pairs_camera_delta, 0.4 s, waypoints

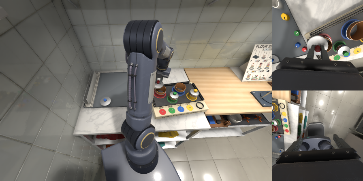R 398 156 200, 0 62 79, 38 73 -57, 110. L 152 -62 753, 0 61 79, 93 29 -23, 21. Base. Head 68 52. Camera 717, 0 -61 -79

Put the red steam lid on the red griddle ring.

R: position x=+0 y=+0 z=+0 rotation rx=+0.1 ry=+0.0 rz=+0.0 | L: position x=+24 y=+23 z=-7 rotation rx=-0.1 ry=+0.4 rz=+0.2 grip=-3 | base forward=+0 left=+0 turn_left=+0.0 | head pan=-0.1 tilt=+0.0
